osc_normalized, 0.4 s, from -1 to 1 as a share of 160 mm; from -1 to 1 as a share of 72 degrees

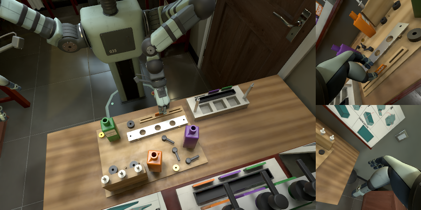R 475 -330 1138, 1 1 -100, 96 -29 0, 81, tips 13 -10 103, 18 89 104, 3 90 105, -11 90 102. L 449 104 849, 0 1 -100, -100 -3 0, 21, tips 13 -22 105, 20 -56 106, 5 -56 106, -8 -34 55. Base. Camera 852 -3 1536, -52 12 -84, 28 96 -3

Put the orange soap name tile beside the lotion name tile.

[0.000, 0.000, 0.000, 0.000, 0.000, 0.000, -1.00, 0.000, 0.000, 0.000, 0.000, 0.000, 0.000, 0.000, 0.000, 0.000, 0.000, 0.000, 0.000, 0.008, 0.001, -0.124, -0.007, -0.001, 0.000, 0.82, -0.001, -0.044, 0.000, 0.000, 0.044, 0.000, 0.000, 0.038, 0.000, 0.000, 0.000, 0.000, 0.000, 0.000, 0.000]
